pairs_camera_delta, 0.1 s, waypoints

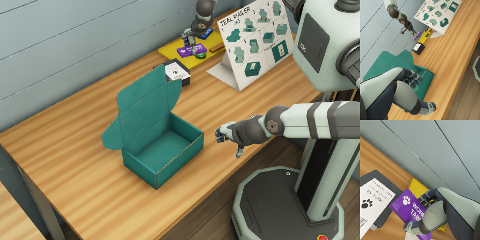R 42 -293 1532, 2 74 67, -40 -61 68, 51, tips 13 5 105, 18 68 105, 3 69 105, -11 69 102. L 150 75 1081, -1 68 73, 46 65 -60, 55, tips 12 -6 104, 18 -73 105, 3 -73 105, -10 -73 102. Base. Camera 1010, 0 -71 -70

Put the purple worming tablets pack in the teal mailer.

R: position x=+10 y=+42 z=-43 rotation rx=-0.2 ry=-5.5 rz=-6.2 grip=-15 thumb thumb_x=+0 thumb_y=+13 thumb_z=-1 index index_x=+0 index_y=-7 index_z=-1 middle middle_x=+0 middle_y=-2 middle_z=+0 ring ring_x=+0 ring_y=-1 ring_z=+0 | L: rotation rx=-0.2 ry=+0.2 rz=+0.0 grip=+1 thumb thumb_x=+0 thumb_y=+0 thumb_z=+0 index index_x=+0 index_y=+0 index_z=+0 middle middle_x=+0 middle_y=+0 middle_z=+0 ring ring_x=+0 ring_y=+0 ring_z=+0 | base forward=+0 left=+0 turn_left=+0.0
